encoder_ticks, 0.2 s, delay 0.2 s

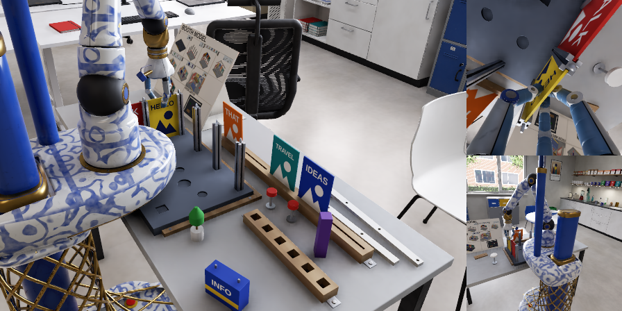R joints -53 16 -8 129 3 36 -49, 299 242 156, 0 -2 -100, -5 100 -2, 4, tips 0 -11 147, 5 6 147, -8 6 147. Torso joints 576. Base. Camera -171 -903 735, 46 71 -54, 84 -53 2
1441,2229,1955,3514,2077,2460,1486,4,0,-11,147,5,6,147,-8,6,147,576,0,0,2048

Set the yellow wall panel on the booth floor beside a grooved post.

1449,2155,1946,3496,2061,2550,1502,22,0,-22,146,17,11,146,-17,10,147,576,0,0,2048
